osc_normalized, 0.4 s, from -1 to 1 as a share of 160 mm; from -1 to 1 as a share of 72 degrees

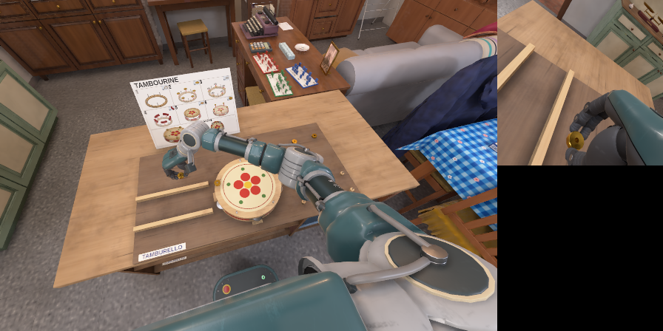R 531 139 105, 0 0 -100, 14 99 0, 17, tips 16 29 124, 24 62 126, 6 61 125, -10 43 56, -22 42 51. Base. Camera 121 -20 725, 52 -14 -84, -27 -96 0

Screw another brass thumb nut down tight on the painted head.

[-0.032, -0.027, 0.004, -0.006, 0.003, 0.028, 0.95, 0.000, -0.007, 0.000, 0.000, 0.000, 0.000, 0.002, 0.008, -0.001, 0.000, 0.000, 0.000, 0.000, 0.000, 0.000, 0.000, 0.000, 0.000]
